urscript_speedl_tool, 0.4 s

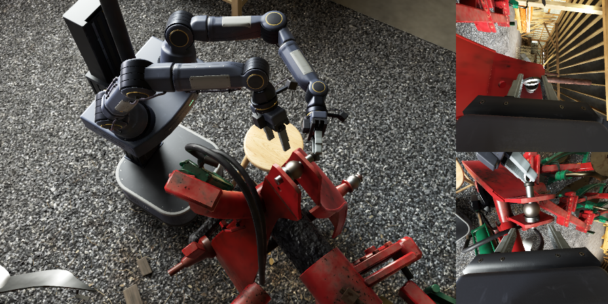R 117 1103 591, 30 87 -40, 49 -50 -71, 67. L 247 1214 605, -8 -1 -100, 0 -100 1, 36. Camera 2349, -2 89 45, 100 2 0

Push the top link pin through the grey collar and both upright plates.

speedl(in_tool([-0.001, 0.000, -0.017, 0.00, 0.00, 0.00]), a=5) # right
rq_move(99) # right
speedl(in_tool([-0.026, 0.002, 0.024, 0.01, 0.01, 0.02]), a=5) # left
rq_move(255) # left
